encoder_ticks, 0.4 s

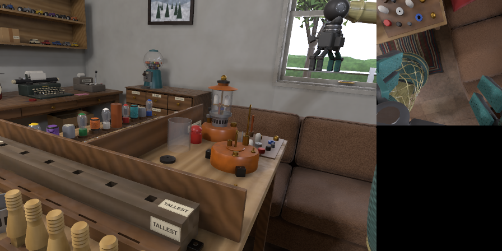R joints 150 56 55 116 -55 -94 51, 570 -283 332, 0 0 -100, 0 -100 0, 112. Torso joints 507. Camera -43 720 358, 82 -50 -27, -50 -86 5
3754,2685,2678,3367,1419,983,2629,112,507

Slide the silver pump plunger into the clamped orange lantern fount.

3752,2683,2678,3365,1419,984,2628,112,507
